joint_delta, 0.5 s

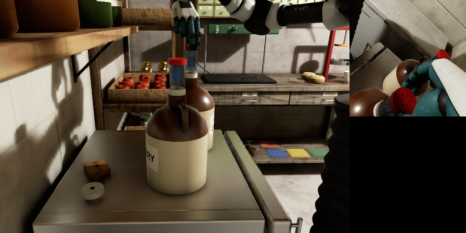R joints 30 82 88 120 -108 -61, 348 -495 346, -4 2 -100, 25 97 1, 36, tips 16 22 124, 24 73 125, 6 72 125, -10 43 56, -22 42 51. Torso joints 416. Base. Camera 772 291 415, -40 -86 -32, -91 42 0

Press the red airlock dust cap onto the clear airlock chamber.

R470510502505522484485t501536487i498480495m499483494r500500500l501499501 B500500500
